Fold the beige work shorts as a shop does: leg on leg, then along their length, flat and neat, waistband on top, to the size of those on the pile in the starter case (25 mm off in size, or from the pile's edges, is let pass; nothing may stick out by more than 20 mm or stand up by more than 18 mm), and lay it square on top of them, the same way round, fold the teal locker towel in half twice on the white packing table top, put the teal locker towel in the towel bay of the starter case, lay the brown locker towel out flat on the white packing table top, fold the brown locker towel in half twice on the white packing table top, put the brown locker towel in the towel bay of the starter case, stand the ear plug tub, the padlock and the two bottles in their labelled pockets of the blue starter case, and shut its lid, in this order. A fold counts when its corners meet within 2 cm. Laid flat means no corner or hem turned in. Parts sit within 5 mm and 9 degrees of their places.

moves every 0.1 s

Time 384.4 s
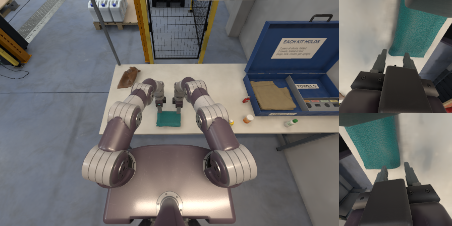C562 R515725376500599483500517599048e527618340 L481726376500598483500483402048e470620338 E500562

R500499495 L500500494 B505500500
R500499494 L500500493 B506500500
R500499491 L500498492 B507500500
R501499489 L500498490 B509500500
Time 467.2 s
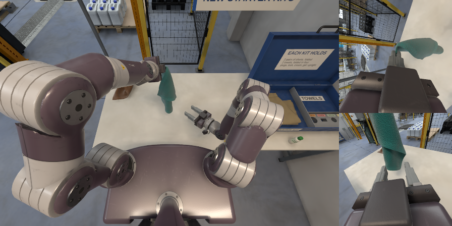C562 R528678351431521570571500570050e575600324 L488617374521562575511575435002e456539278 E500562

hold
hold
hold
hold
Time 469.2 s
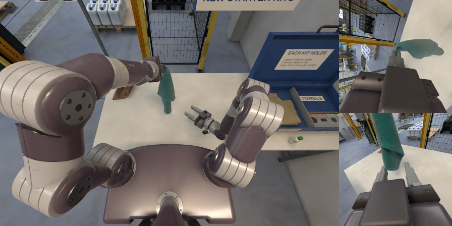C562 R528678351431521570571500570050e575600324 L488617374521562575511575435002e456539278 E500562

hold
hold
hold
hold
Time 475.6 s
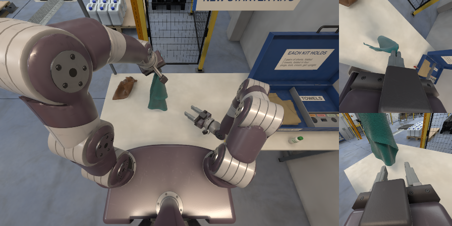C562 R528678351431521570571500570050e575600324 L486617369517584552587463531002e458529284 E500562

hold
hold
hold
hold
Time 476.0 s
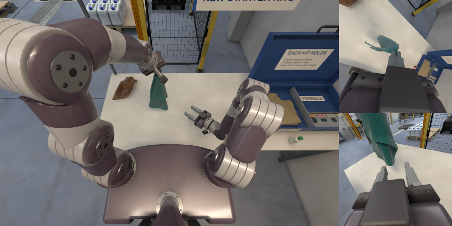C562 R528678351431521570571500570050e575600324 L486617369517584552587463531002e458529284 E500562

hold
hold
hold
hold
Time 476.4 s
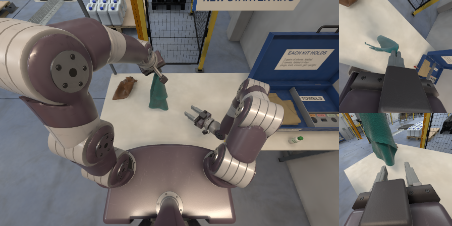C562 R528678351431521570571500570050e575600324 L486617369517584552587463531002e458529284 E500562

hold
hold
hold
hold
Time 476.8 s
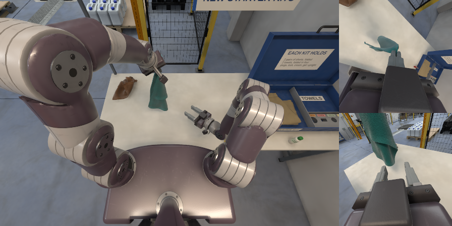C562 R528678351431521570571500570050e575600324 L486617369517584552587463531002e458529284 E500562

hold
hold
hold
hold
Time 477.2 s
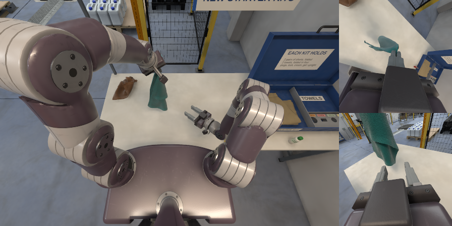C562 R528678351431521570571500570050e575600324 L486617369517584552587463531002e458529284 E500562

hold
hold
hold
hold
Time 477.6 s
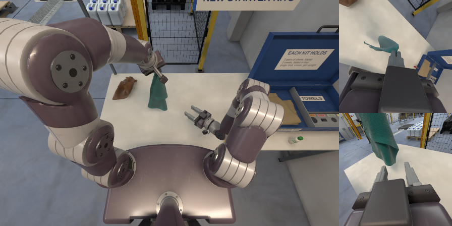C562 R528678351431521570571500570050e575600324 L486617369517584552587463531002e458529284 E500562

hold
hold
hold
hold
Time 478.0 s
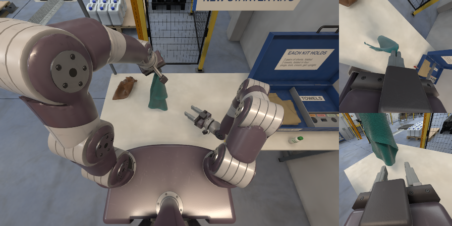C562 R528678351431521570571500570050e575600324 L486617369517584552587463531002e458529284 E500562

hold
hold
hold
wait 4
R499500499 L499500498
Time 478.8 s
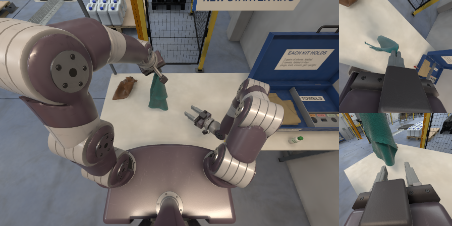C562 R528678351431521570571500570050e575600324 L486617369517584552587463531002e458529284 E500562

Re501501501 Le501495504
Re501501501 Le502491507
Re501501501 L500500499e503489508
Re501501501 Le503489509
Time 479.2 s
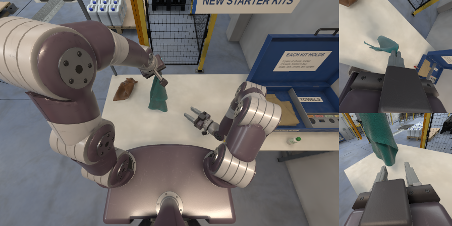C562 R527683351431521570571500570050e575605324 L486622369517584552587463531002e458531286 E500562

Re501500500 Le503488510
Re501500500 L499499499e504487511
Re500500500 Le504487511
Re500499499 Le504488511
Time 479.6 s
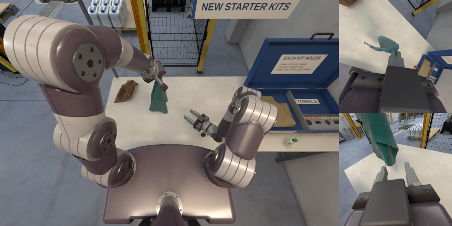C562 R527691351431520570571500570050e575612324 L486629369517584552587463532002e460533291 E500562

Re500499499 Le504489511
Re500499499 Le503490510
Re500499499 Le503492508
Re500498499 L499498499e502495504
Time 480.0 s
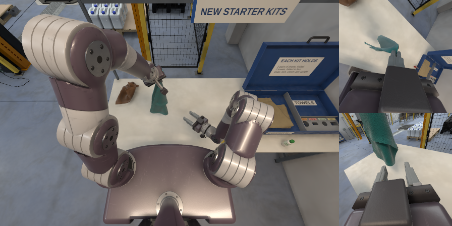C562 R527697351431520570571500570050e575618324 L486635369517584552587463531002e461534295 E500562

R500498498e500498499 Le501498502
Re500498499 Le501499501
hold
hold
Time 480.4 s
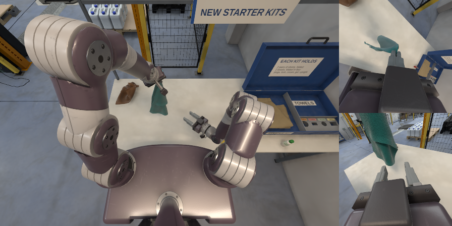C562 R528697351431521570571500570050e575618324 L486635369517584552587463531002e461534296 E500562

hold
hold
hold
R499499499 L500498497498499500500
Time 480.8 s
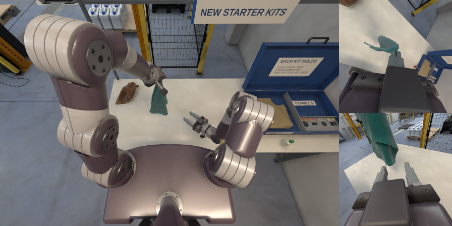C562 R528697351431521570571500570050e575618324 L486635369517584552587463531002e461534296 E500562

L500499494496499501500
L500500493494500502500
L500499492492500502500
L500499491491500502500
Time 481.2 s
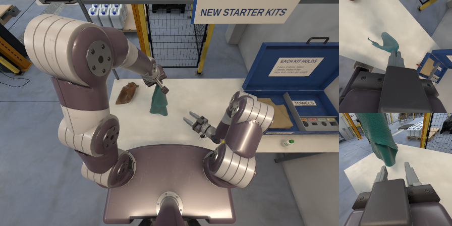C562 R528697351431521570571500570050e575618324 L486635366514589542588469535002e462534295 E500562

L499499491491500503500
L499500490490500503500
L499500490490500503500
L499500490490500503500
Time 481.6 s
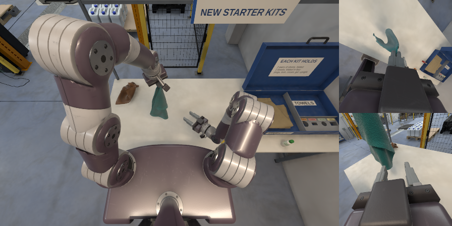C562 R528697351431521570571500570050e575618324 L486636363510595529590478539002e462534296 E500562

L500499490490500503500
L500499490490500503500
L499500491490499503500
L499500492491499503500
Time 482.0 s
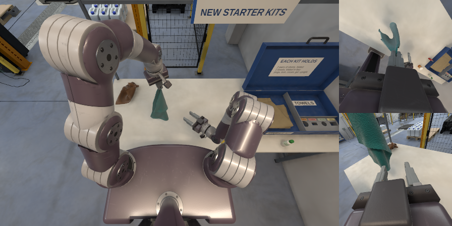C562 R528697351431521570571500570050e574618324 L486636359506599514590489542002e464535299 E500562

L499500492492500503500
L499500492493500503500
L499499494495500502500
L499499496497500501500
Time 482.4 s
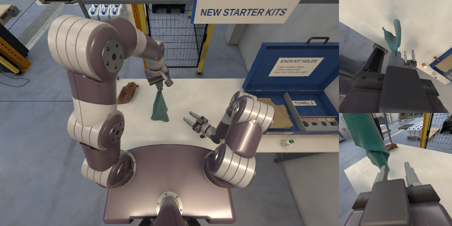C562 R528697351431521570571500570050e574618323 L486636357502600505590495542002e465537301 E500562

hold
hold
hold
hold
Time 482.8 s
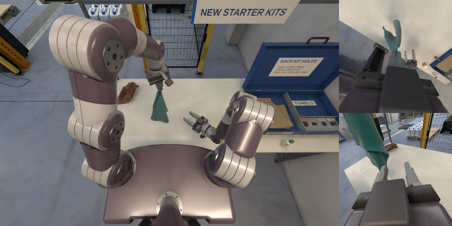C562 R528697351431521570571500570050e575618324 L486636356502600505590496543002e465537301 E500562

hold
hold
hold
hold
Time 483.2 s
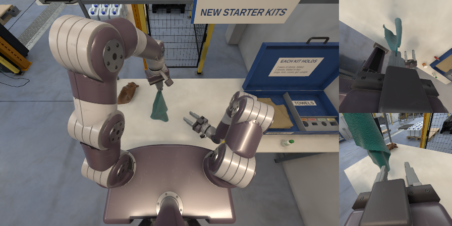C562 R528697351431521570571500570050e574618324 L486636356502600505590496543002e465537301 E500562

hold
hold
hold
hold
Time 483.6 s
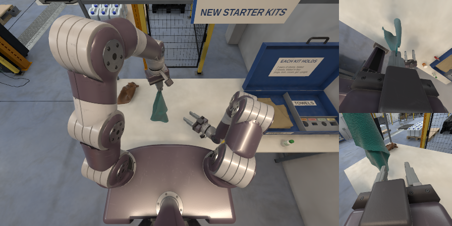C562 R528697351431521570571500570050e575618324 L486636356502600505590496543002e465537301 E500562

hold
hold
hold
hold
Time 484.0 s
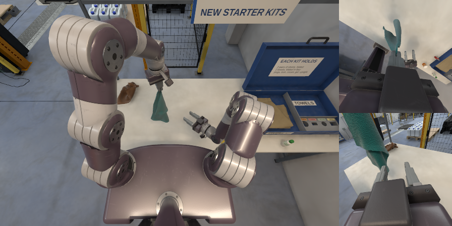C562 R528697351431521570571500570050e575618324 L486636356502600505590496543002e465537301 E500562

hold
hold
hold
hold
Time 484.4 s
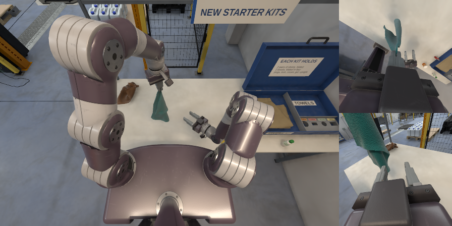C562 R528697351431521570571500570050e575618324 L486636356502600505590496543002e465537301 E500562

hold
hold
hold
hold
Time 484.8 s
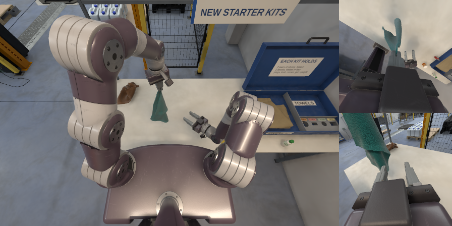C562 R528697351431521570571500570050e575618324 L486636356502600505590496543002e465537301 E500562

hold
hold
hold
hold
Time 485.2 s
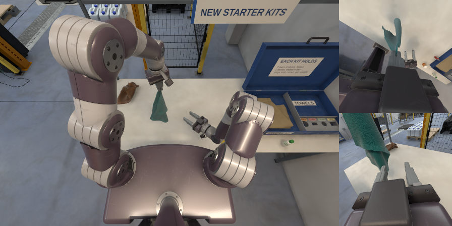C562 R528697351431521570571500570050e575618324 L486636356502600505590496543002e465537301 E500562

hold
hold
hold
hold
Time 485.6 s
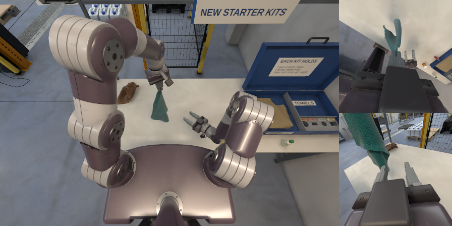C562 R528697351431521570571500570050e575618324 L486636356502600505590496543002e465537301 E500562

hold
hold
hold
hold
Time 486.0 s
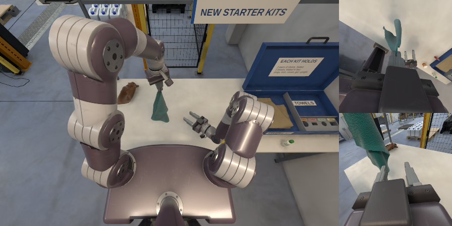C562 R528697351431521570571500570050e575618324 L486636356502600505590496543002e465537301 E500562

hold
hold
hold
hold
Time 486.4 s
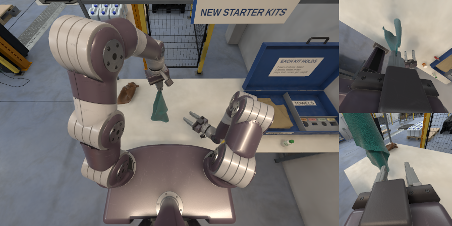C562 R528697351431521570571500570050e575618324 L486636356502600505590496543002e465537301 E500562

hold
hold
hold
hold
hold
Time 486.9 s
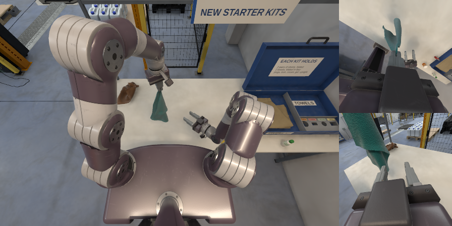C562 R528697351431521570571500570050e575618324 L486636356502600505590496543002e465537301 E500562

L499500499500497500500
L499500500500493500500
L500499500500491500500
L500499500500490500500
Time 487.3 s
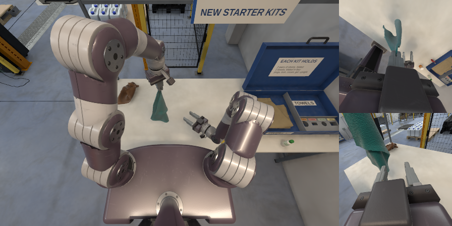C562 R528697351431521570571500570050e575618323 L487636357502600505585496552002e465537301 E500562

L499499500500489499500
L499499500500487499500
L500499500500486499500
L500499500500486499500
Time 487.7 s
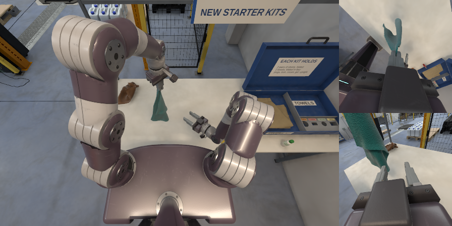C562 R528697351431521570571500570050e575618324 L487636358502600505574495567002e465537302 E500562

L500499500500485499500
L500499500500484499500
L500499501500483499500
L499499501500483499500
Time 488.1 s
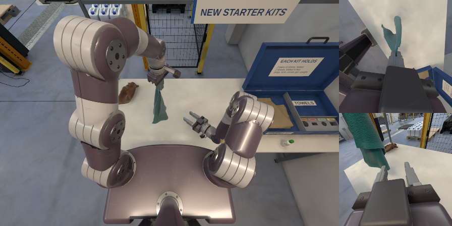C562 R528697351431521570571500570050e574618324 L487636358502600505555495584002e466538302 E500562

L499499500500483499500
L500499500500482499500
L500499501500481498500
L500499501500482498500
